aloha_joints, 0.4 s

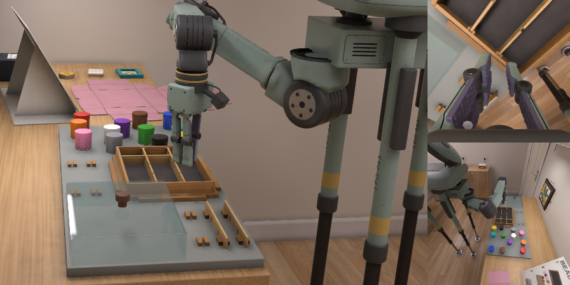R joints 52 110 -69 131 -62 92 -48, 533 109 112, 0 -1 -100, -75 -66 1, 20. Torso joints 577. Base. Camera 816 1448 576, -23 -92 -30, -97 22 6
[0.901, 1.914, -1.206, 2.278, -1.076, 1.614, -0.844, 0.17, 0.577, 0.000, 0.000, 0.000]

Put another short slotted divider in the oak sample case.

[0.522, 1.931, -1.278, 2.172, -1.112, 1.593, -0.092, 0.17, 0.576, 0.000, 0.000, 0.000]
